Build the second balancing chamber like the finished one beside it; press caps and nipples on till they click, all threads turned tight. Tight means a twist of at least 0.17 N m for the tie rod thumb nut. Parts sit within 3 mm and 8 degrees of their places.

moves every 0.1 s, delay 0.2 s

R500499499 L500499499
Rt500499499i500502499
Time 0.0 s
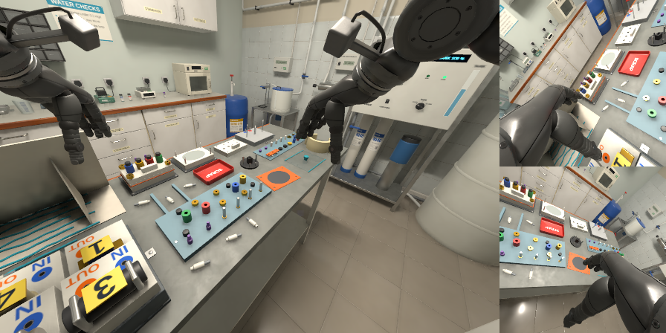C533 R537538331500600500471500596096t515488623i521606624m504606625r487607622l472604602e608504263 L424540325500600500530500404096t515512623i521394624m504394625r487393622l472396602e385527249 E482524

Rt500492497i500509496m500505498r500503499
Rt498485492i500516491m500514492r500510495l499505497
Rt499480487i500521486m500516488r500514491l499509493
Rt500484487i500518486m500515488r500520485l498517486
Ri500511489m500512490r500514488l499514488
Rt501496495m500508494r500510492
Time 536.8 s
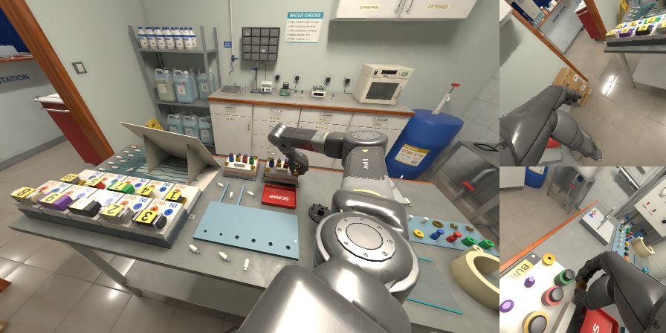C538 R556629402500600500598500481011t515535623i524558625m507564625r490540563l479539557e573561343 L363540176500600500574500433096t515512623i521394624m504394625r487393622l472396602e420543118 E452538

Rt505523491i498489496m499483493r500500497l500500498
Rt504520493i498491497m498486495l500500498
Rt502510497i498495499m498493498r500500499l500500499
R498499497t499500500i499500500m500499500r500500501l500500501
R499499497500500501500t499499500m501501500
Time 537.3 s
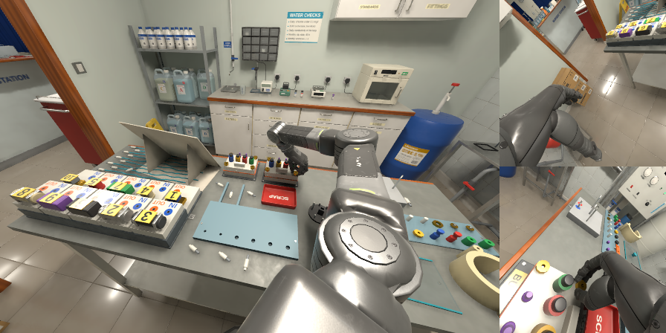C538 R556629402500600500595500470012t515534624i525558625m507564626r491540559l479539554e570561345 L363540176500600500574500433096t515512623i521394624m504394625r487393622l472396602e420543118 E452538

Rt499499500i500501499m501501499
Rt499499499i500501499m500502499r500500501
Rt499498499i500501499m500503499
Rt500494500i499506500m499505500r500500502l500500502
Ri499507500m499502500r500500503l500500503
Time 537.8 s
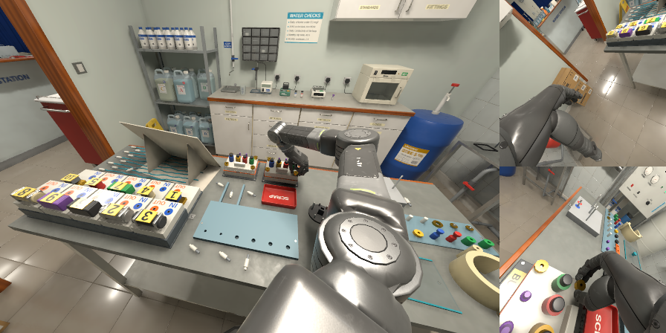C538 R556629402500600500595501470018t514531624i525562625m508566626r491540561l479539555e571561345 L363540176500600500574500433096t515512623i521394624m504394625r487393622l472396602e420543119 E452538

Rt501496501i499507500m499500500r499501504l500500504
Ri500502500l500500502
Rr500500502l500500502
Rr500500501
R500500501
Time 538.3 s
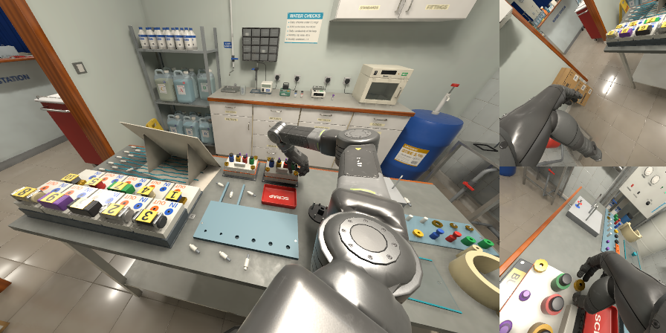C538 R556629402500600500595501470029t514525624i524569625m506569625r490540565l478539559e571561345 L363540176500600500574500433096t515512623i521394624m504394625r487393622l472396602e420543119 E452538

hold
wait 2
R499499500
R499499500500498500500
R499499501500483500500
R499499501500467500500
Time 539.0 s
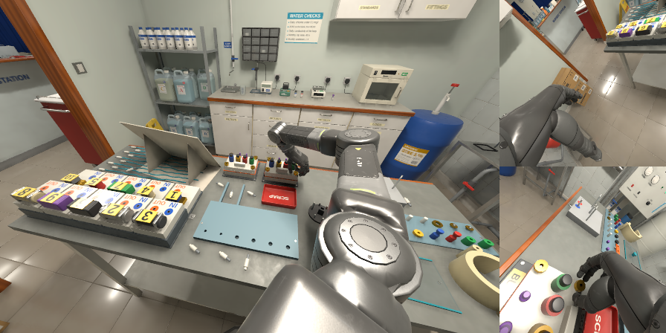C538 R557629402500600500596501470028t514525624i524568625m506569625r490540566l478539560e571561345 L363540176500600500574500433096t515512623i521394624m504394625r487393622l472396602e420543119 E452538

R500499500500458500500
R500500499500457500500
R499500500500456500500
R499499501500457500500
R499499501500457500500
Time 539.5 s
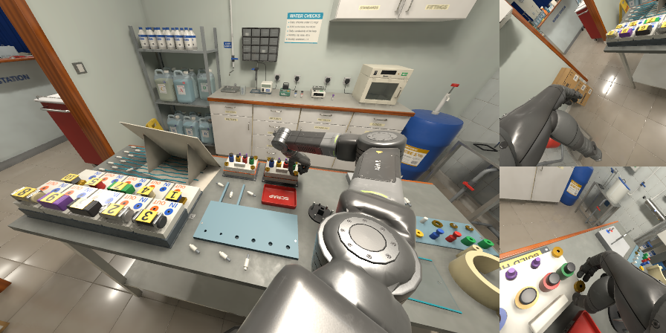C538 R557629402500600500595500532028t514525624i524568625m506569625r490540566l478539560e582560338 L363540176500600500574500433096t515512623i521394624m504394625r487393622l472396602e420543119 E452538

R499500500501460500500t501503500i500498500m500497500
R498499500501475500500t501505500i500496500m500495500
R498499500500491500500m500495500
Rt500504500i500496500m500495500
R498500501500505500500t500504500i500496500m500496500
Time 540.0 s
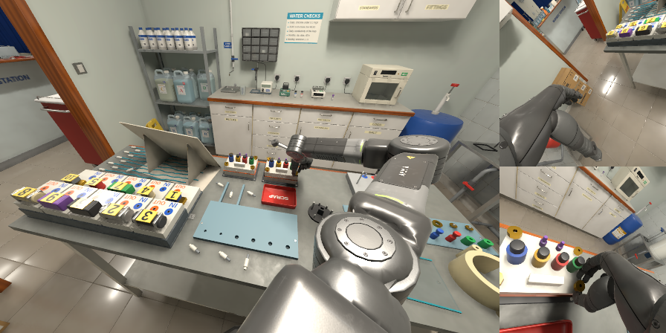C538 R556629402500600500559500581022t515529624i524566625m506565625r490540566l478539560e594556328 L363540176500600500574500433096t515512623i521394624m504394625r487393622l472396602e419543119 E452538

R498500501500525500500t500499500i500496500m500499500
R499500501500545500500t501507498i499498499m500496498
R499501501500555500500t503523492i498492497m499488495r500500498l501500498
R499500500499557500500t504535484i497485494m499482491r500500497
R499500499499559500500t506537481i498484493m499479489l501500497e460506529
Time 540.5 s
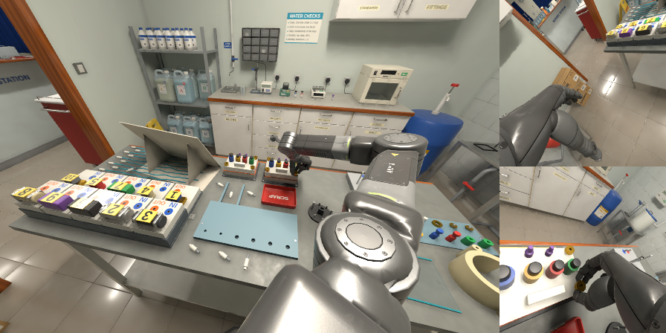C538 R556629402499600500586500550016t515531624i524561625m507563626r490540566l478539560e588558333 L362540176500600500574500433096t515512623i521394624m504394625r487393622l472396602e419543119 E452538

R499499498499554499500t508537481i498485494m498476488r500500497
R498499498499535499500t510535483i497487495r500500497l501500497
R498499497499514500500t513532484i497490496m493477489
Rt515528488i498494498m493479491r500500497l500500498
Rt516523491i498496498m493481492l500500498
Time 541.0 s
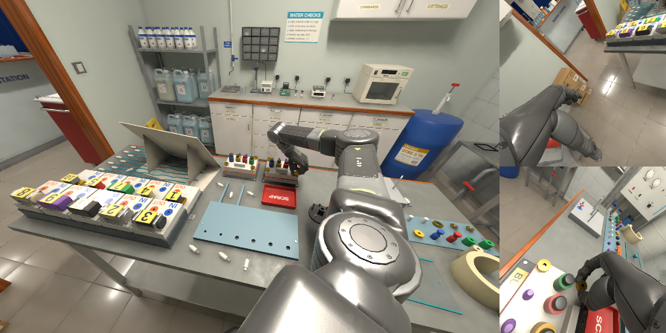C538 R556629402500600500596500470011t507535623i524556623m512565626r490540561l479539555e571561344 L363540176500600500574500433096t515512623i521394624m504394625r487393622l472396602e420543118 E452538

R498499497500500500500t515519493i498497499m496483493r500501497l500500498
R499499497t506510497i499497499m500492497r500500499l500500499
R500499498t497500500i500498500m502500500r500500501l500500501
Rt497499499i500499499m502502500
Rt498499500m501502500
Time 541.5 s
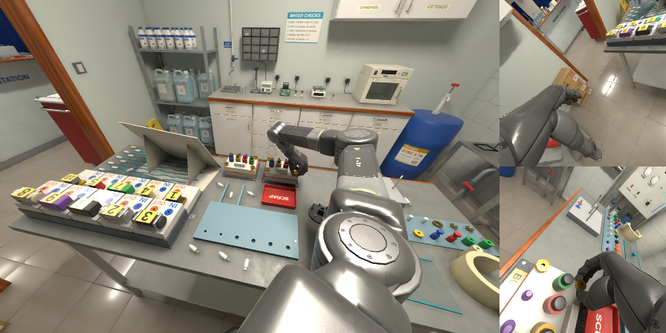C538 R556629402500600500595500470013t511534623i525559624m507565626r490540558l479539553e571561345 L363540176500600500574500433096t515512623i521394624m504394625r487393622l472396602e420543118 E452538

Rt499499500i499502500m501502500r500500501
Rt499498500i499502500m501503500
Rt502494500i500508501m500505499r500500502l500500502
Rt505494501i500509501m499502499l500500503
Rt506495501i499509501m498499499r500500502l500500503
Ri498503501r500500502l500500503
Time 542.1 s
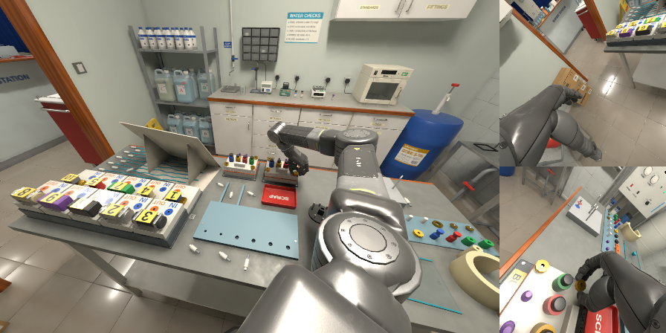C538 R556629402500600500595500469021t508530623i525562624m509570626r490540561l479539555e571561345 L363540176500600500574500433096t515512623i521394624m504394625r487393622l472396602e420543118 E452538

Rr500500502
R500500501t501499500i500498500m499499500r500500502
Rr500500502l501500501
Ri500499500
Rr500500502
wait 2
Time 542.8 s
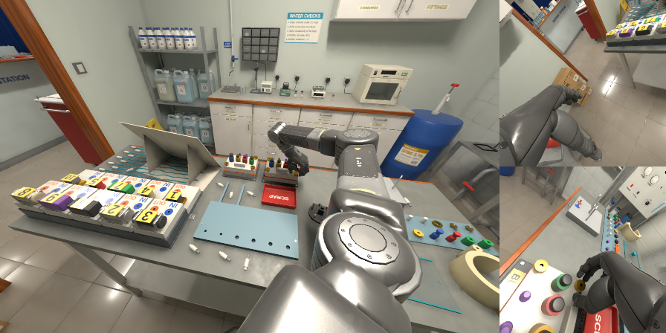C538 R557629402500600500595500470028t514525624i524568626m506568625r491540566l479539559e571561345 L363540176500600500574500433096t515512623i521394624m504394625r487393622l472396602e420543119 E452538

R500499500500483500500
R500499500500465500500
R499499500500457500500
R499500500500457500500
R499500500500457500500
R499499500500458500500
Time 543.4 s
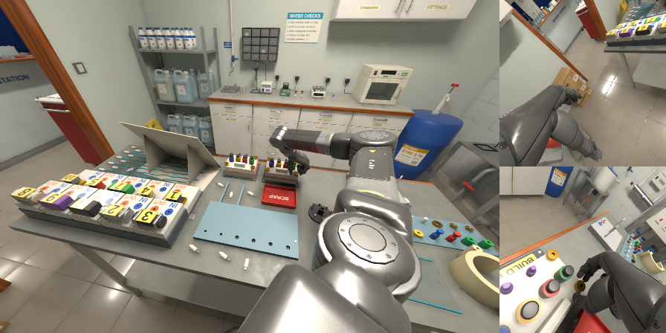C538 R557629402500600500599500517028t514525624i524568626m506568625r491540566l479539559e579560341 L363540176500600500574500433096t515512623i521394624m504394625r487393622l472396602e420543119 E452538

R499499501500457500500
R499500501500459500500t501502501i500496500m500497500
R499500500500475500500t501504501i500494500m500495500
Rt501504500i500494500m500495500
Rt500506500i500495500m500495500
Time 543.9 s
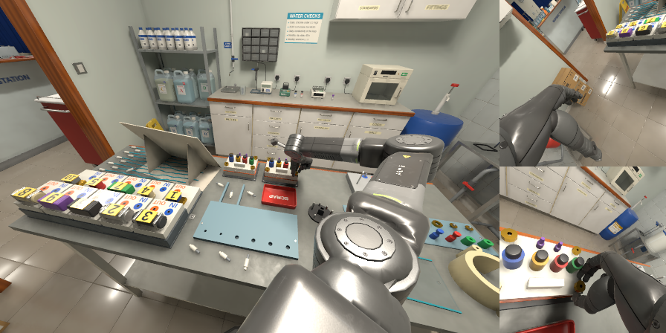C538 R556629402500600500561500579026t515526624i524566626m506567625r491540566l479539559e593557329 L363540176500600500574500433096t515512623i521394624m504394625r487393622l472396602e420543119 E452538

R498500501500505500500t500506500m500496500
R498500500500524500500t500502500m500499500
R498500500500544500500t502513495i499493497m500493496r500501498l500500499
R498500501500555500500t503525490i498487495m499486494r500500497l500500497
R499500500500557500500i498487495m499486493
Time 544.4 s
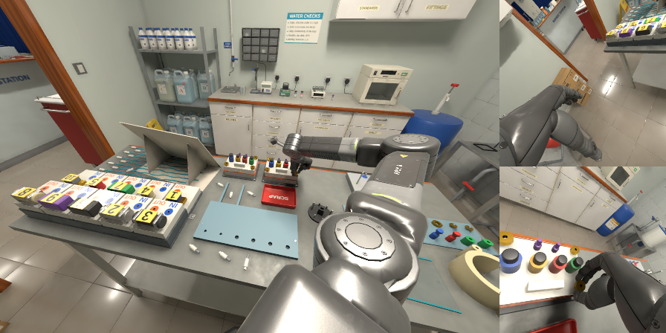C538 R556629402500600500575500566017t515531625i524561626m506564626r491540566l479539559e591557330 L362540176500600500574500433096t515512623i521394624m504394625r487393622l472396602e419543119 E452538

R500499499499558499500t507526489i497488495m499484492r500500497e462506527
R500499497499555499500m499482492r500500497l501501498
R499498496499535499500t509524490i497491496l501501498
R498498495499514500500i498492497m498480491r499500497l501501498
Rt512523491l500500498
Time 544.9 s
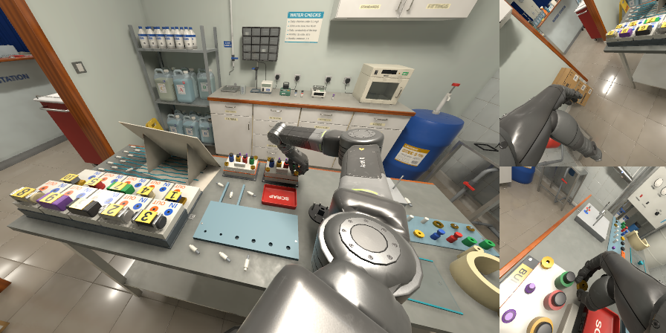C538 R556629402500600501597500475011t509535623i523556624m508566626r491540562l479540556e573561343 L363540176500600500574500433096t515512623i521394624m504394625r487393622l472396602e420543118 E452538

Rt513522492i499494498m497483493r500500497l500500498
Rt513520493m497484493r500501497l500500498
R498499495t506510497i499497499m498492497r500500499l500500499
R499499496t498500500i499499500m501500500r500500502l500500501
Rt498499500i499499499m501501500
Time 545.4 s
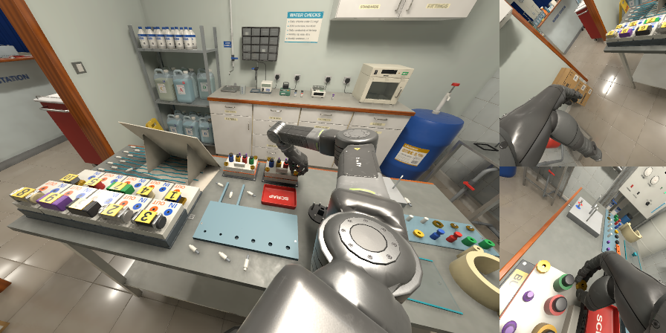C538 R556629402500600500595500470012t512534623i524557625m507566626r490540558l479540552e570561345 L362540175500600500574500433096t515512623i521394624m504394625r487393622l472396602e420543118 E452538

Rt498499500i499500499m501502500
Rt499499499i499501499m501502499
Rt499498500i499501500m501503500
Rt502494500i500507500m500504500r500500502l500500502
Rt504494501i499509501m499501500r500501503l500499504
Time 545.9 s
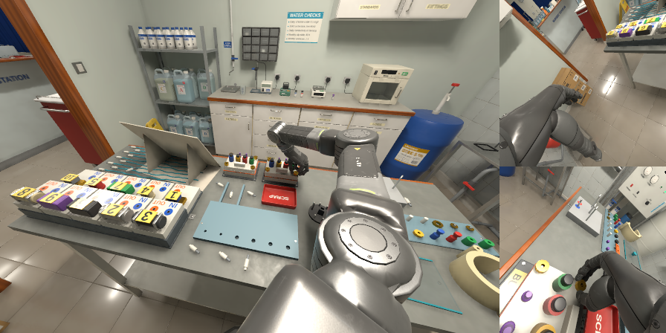C538 R556629402500600500595500469017t509532623i525560624m509568626r490540560l479540554e571561345 L363540176500600500574500433096t515512623i521394624m504394625r487393622l472396602e420543118 E452538

Rt505495501i499509501m498499500r500500504
Ri499504501r500501503l501499503
R500500501i499500500r500500502l500500502
Rt501500500i500498499r500500502l500500502
R501500501l500500501
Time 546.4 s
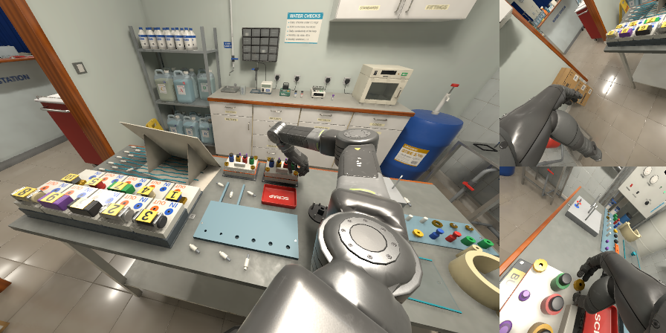C538 R556629402500600500595500469029t514525624i523570626m507569626r490541564l479539558e571561345 L363540176500600500574500433096t515512623i521394624m504394625r487393622l472396602e420543119 E452538

Ri501499500
hold
hold
R499499500500482500500
R499499501500465500500
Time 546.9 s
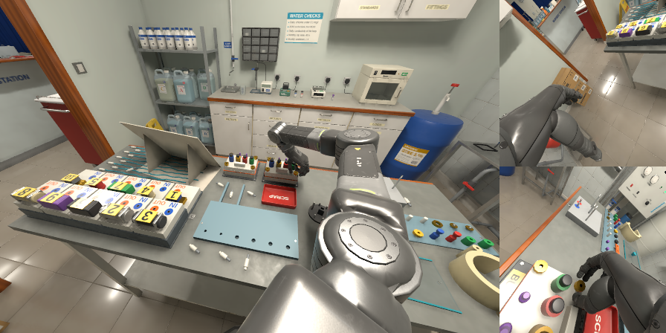C538 R557629402500600500595500470028t515525624i524568625m507569626r491540566l479539559e571561345 L363540176500600500574500433096t515512623i521394624m504394625r487393622l472396602e420543119 E452538

R499499500500457500500
R499499500500457500500m499499499
R499499500500457500500
R499499500500457500500
R499500500500457500500
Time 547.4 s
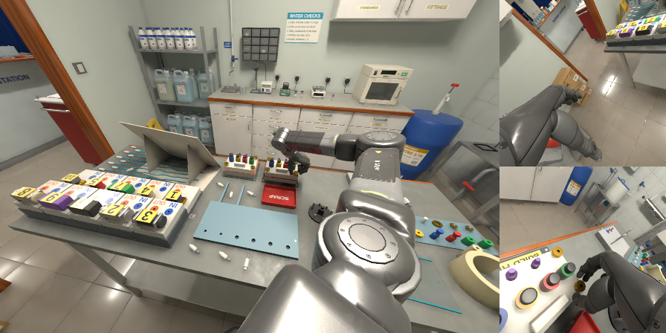C538 R557629402500600500595500532028t515525624i524568625m506568625r491540566l479539559e582560339 L363540176500600500574500433096t515512623i521394624m504394625r487393622l472396602e420543119 E452538

R499500500500459500500t500502500i500497500m500498500
R499500500500474500500t500504500i500495500m500496500
Rt500504500
R498500501500500500500t500504500i500495500m500496500
R498500501500506500500t500504500i500496500m500496500
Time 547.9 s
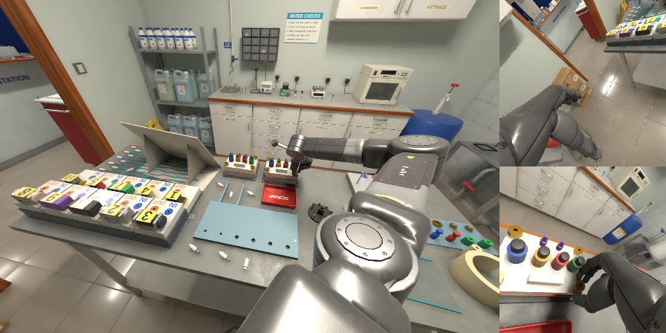C538 R556629402500600500558500581022t515528624i524564625m506565625r491540566l479539559e594556328 L363540176500600500574500433096t515512623i521394624m504394625r487393622l472396602e419543119 E452538

R498499501500525501500m500496500
R498499501500544501500t501505499i499497499m500498499
R498500501500555500500t503521492i498490496m500490495r500500498l500500498
R498500500499557499500t505533485i497484493m499483491r500500497l501500497
R499499499499558499500t506534484i497484493m499482491e461506528
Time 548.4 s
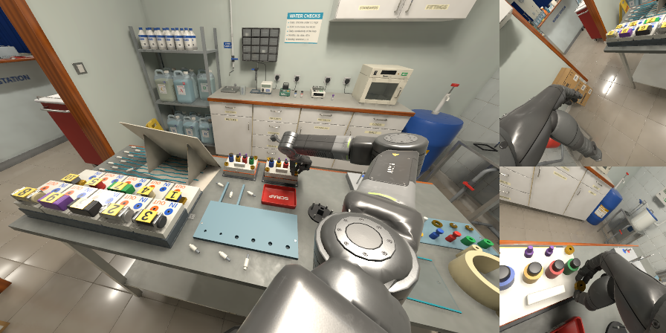C538 R556629402499600500587501550016t514531624i524560625m506564626r491540566l479539559e588558333 L363540176500600500574500433096t515512623i521394624m504394625r487393622l472396602e419543119 E452538

R500499498499555499500t506533484i497484494m499478490r499500497l501501497
R500498496499536499500m499475488r499500497
Rt511531485i497490496l500500498
Rt512527488i497496498m496480491r500501497l500500498
Rt513521492i498499500m495483493l500500498
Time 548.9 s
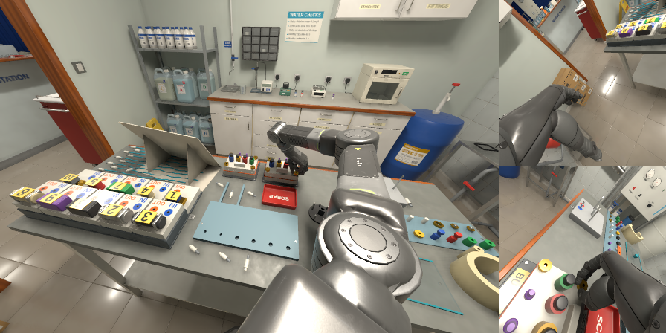C538 R556629402500600500596500471008t509536622i524552623m510566626r490540561l479540555e571561344 L363540176500600500574500433096t515512623i521394624m504394625r487393622l472396602e420543118 E452538

Rt513516494i499501500m496485494r500501497l500501498
Rt507508498m500492497r500500499l500500499
R499499494t498500500i500498499m501499500r500499502l500500501
Ri500499500m501500500r500500502
Rt498499500i500500499m501501500r500500502
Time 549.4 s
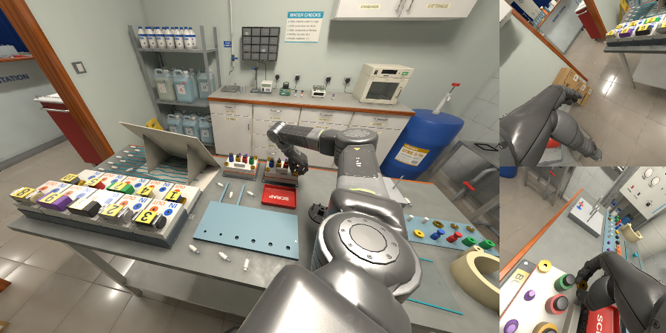C538 R556629402500600501596500471011t511535623i524554624m508567626r490541558l478540553e571561344 L362540175500600500574500433096t515512623i521394624m504394625r487393622l472396602e420543118 E452538

R500499495t499499499i499501499m501501499
Rt500498499i499501499m501502499
Rt502493500i499508500m499504499r500500502l500500502
Rt505492501i499511501m498502500r500499503
Rt505494502i498512501m498499500
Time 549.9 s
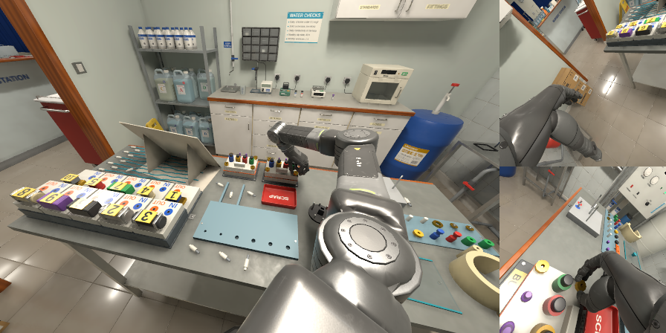C538 R556629402500600500595500470018t509531623i525558624m510569625r490541560l478540554e571561345 L363540176500600500574500433096t515512623i521394624m504394625r487393622l472396602e420543118 E452538

Rt504498501m498497500r500500502l500500502
Ri500501501r500500502
R500500501r500500502
Ri500497500r500500502l501500502
hold
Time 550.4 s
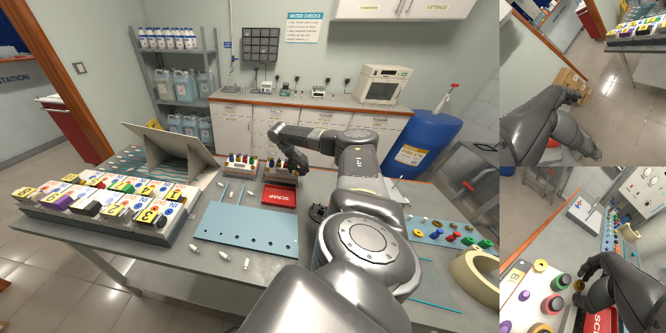C538 R556629402500600500595500470030t515525624i524570625m507569625r490540564l478540557e571561345 L363540176500600500574500433096t515512623i521394624m504394625r487393622l472396602e420543119 E452538

Ri500499500
Rl500499501
hold
R499497500
R499485500
R499472501
R496466504500498500500
R492465507500495500500
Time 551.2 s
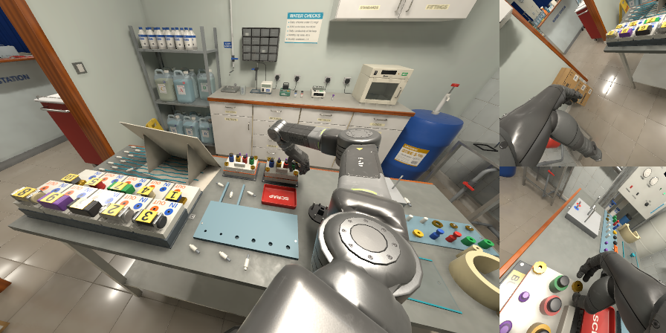C538 R557625402500600500595500470028t515525624i524568626m506568625r490540566l478539560e572561345 L363540176500600500574500433096t515512623i521394624m504394625r487393622l472396602e420543119 E452538

R489476509500489500500
R489488510500484500500
R488495511500481499500
R487497512500481499500
R486499512500481500500
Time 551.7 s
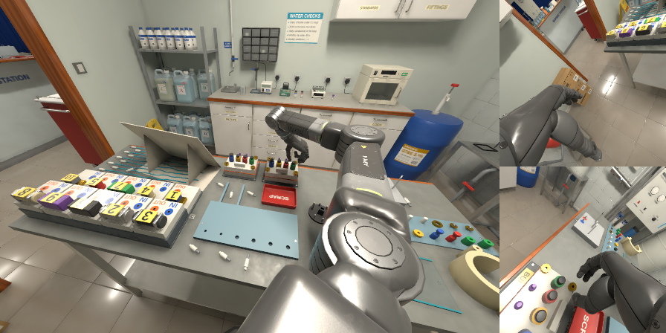C538 R553613406500600500599500488028t515525624i524568626m506568625r490540566l478539560e572559345 L363540176500600500574500433096t515512623i521394624m504394625r487393622l472396602e420543119 E452538

R486500513500481500500
R486500513500481500500
R486500513500481500500
R486500513500481500500
R486499513501481500500
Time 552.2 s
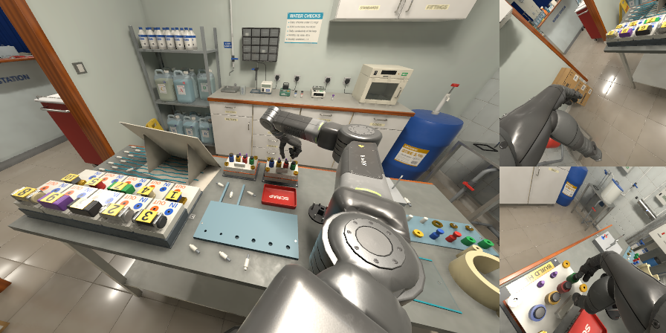C538 R546612412500600499597500522028t515525624i524568626m506568625r490540566l478539560e570559346 L363540176500600500574500433096t515512623i521394624m504394625r487393622l472396602e420543119 E452538

R486499513501482500500e499497501
R486499513500482500500e500495500
R485499514500481501500
R486500513500481501500
R486500513500481500500
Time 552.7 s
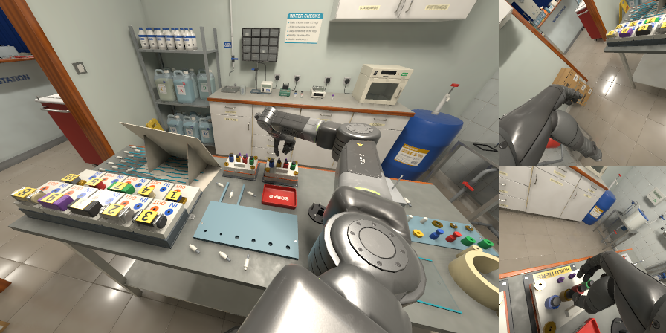C538 R539612419500600500584500554028t515525624i524568626m506568625r490540566l478539560e569558346 L363540176500600500574500433096t515512623i521394624m504394625r487393622l472396602e420543119 E452538

R486500513501481500500
R486499513501481500500
R487500512500481500500
R488502511500482500500
R490505509500484500500
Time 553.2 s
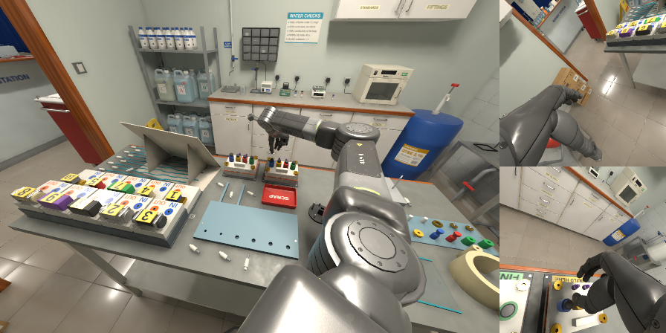C538 R532612426500600500561500580028t515525624i524568626m506568625r490540566l478539560e569558346 L363540176500600500574500433096t515512623i521394624m504394625r487393622l472396602e420543119 E452538

R492511507500489500500
R494515506
R496512503
hold
R499500500
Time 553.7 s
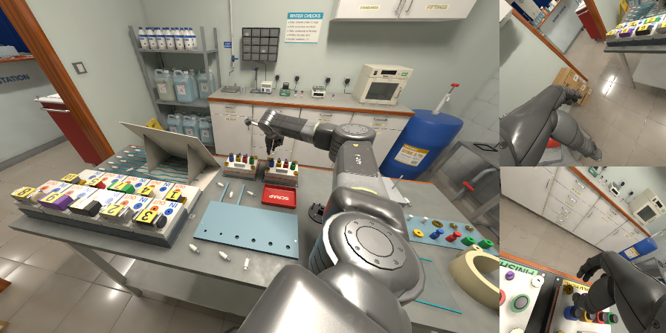C538 R528617429500600499544500590028t515525624i524568626m506568625r490540566l478539560e568559347 L363540176500600500574500433096t515512623i521394624m504394625r487393622l472396602e420543119 E452538

hold
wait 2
R500511501
R500522501
R500527500
R499523500t500502500i500497500m500497500
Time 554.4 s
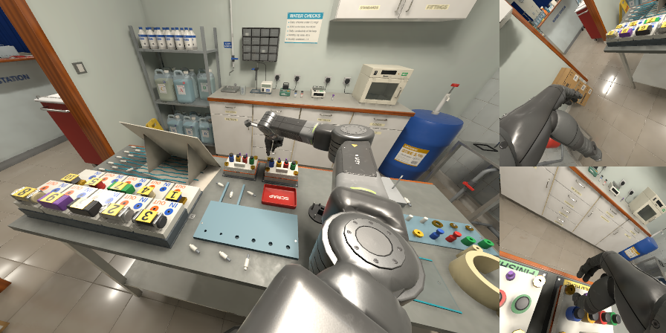C538 R528619430500600500544500590028t515525624i524568626m506568625r490540566l478539560e567559347 L363540176500600500574500433096t515512623i521394624m504394625r487393622l472396602e420543119 E452538

R498514500t500504500i500494500m500495500
Rm500495500
R498499500501501500500t500504500i500494500m500495500
R499499500501505500500t500503500m500496500
R499499500500523500500t500503500m500499500
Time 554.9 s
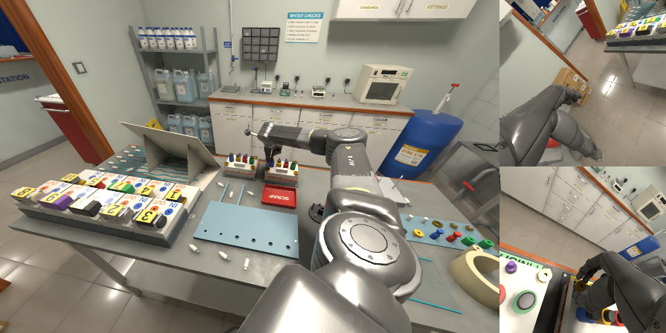C538 R528629429500600500544500590021t515528624i524563626m506564625r490540566l478539560e566562348 L363540176500600500574500433096t515512623i521394624m504394625r487393622l472396602e420543119 E452538

R499500500499542500500t501506498i499495498m500496498e459502514
R498500500500550500500t502522493i498488496m499489495r500501498l501500498
R498499500500549500500t504533485i497482492m499481490r500500497
R499499499500540500500t506534484m499479490l501500497
R500499499499528499500t509533485m498478490r500500497
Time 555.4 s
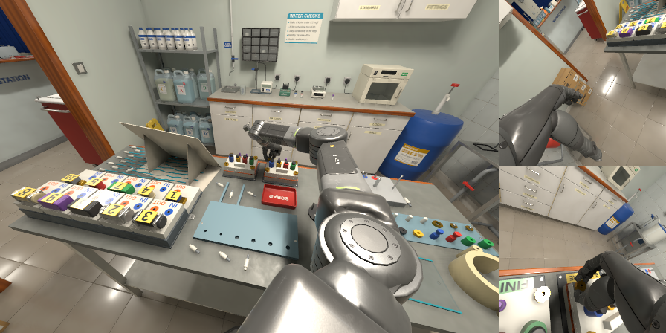C538 R527629430499600500581500559014t513532624i524559625m506563626r490540565l479539559e552563352 L363540176500600500574500433096t515512623i521394624m504394625r487393622l472396602e420543118 E452538

R500498498499519499500t512530487i496487495m496478490r500500497l501500497
R500498498500517500500t514526489i496490496m498482492r500500497
R501498499500516500500t514520492m506489494r500500497l500500498
R501498498500512500500t514515496i496491497m506490496r500500497l500500498e446510493
R501499497500507500500t508509498i497493498m504490496l500500498e462506493
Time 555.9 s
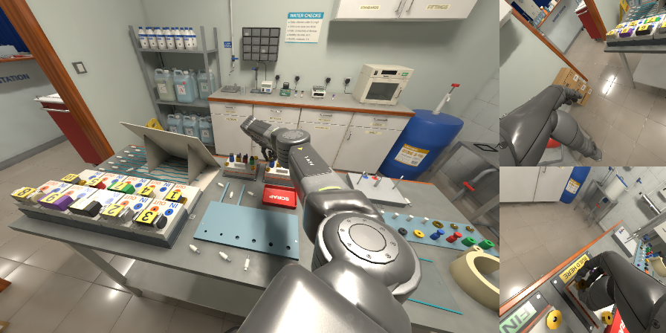C538 R527629430500600500599500512007t508536622i525557625m500560625r490540561l479539555e531567353 L363540176500600500574500433096t515512623i521394624m504394625r487393622l472396602e420543118 E452538

R502499497t504504499i496493498m503489496r500501498l500501498
Rt502502499i496493497m502490496
Rt502500500i496496499m502491497
Rr499501499l500501499
Rt502506498i496494497m502489495r499502499
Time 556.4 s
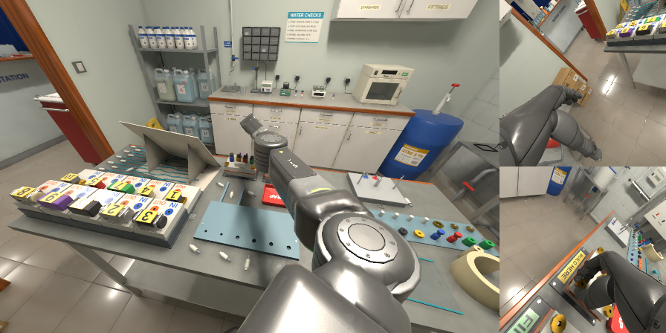C538 R527629429499600500600501500010t516536623i526557625m504565627r491541557l479540552e516569351 L363540176500600500574499433096t515512623i521394624m504394625r487393622l472396602e420543118 E452538

R499499499500499500500t500507498i498493498m500494498r500501500
R499500500500498499500t499503499i501497499m499501500r501499501l500500501e512501503
R499499500499497499500t499501500i501499500m499503501l500499501e523500504
R501499500t499500500i501500500m499504501
R501499500500498500500t499499500i500501499m499504500
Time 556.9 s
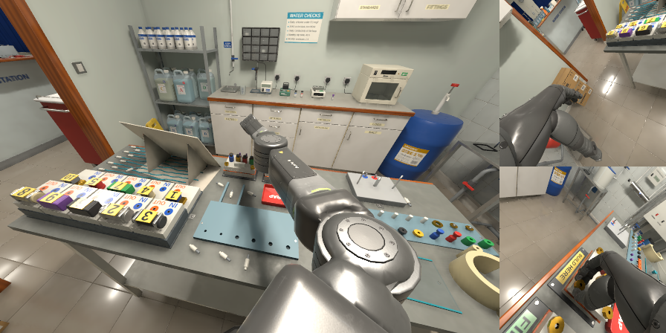C538 R528629429500600500600500501013t518533624i526560626m505562626r490542557l478541551e517569352 L363540176500600500574500433096t515512623i521394624m504394625r487393622l472396602e420543118 E452538

Rt499498500i500502500m499504500
R501499500t499494500i500507499m500505499r500500502l501500502
Rt498493500i498508499m501502499r499500504l501498503
Rt499496500i498505499m502501499r499499504l501499505
Rt499498500m501500500r500498503
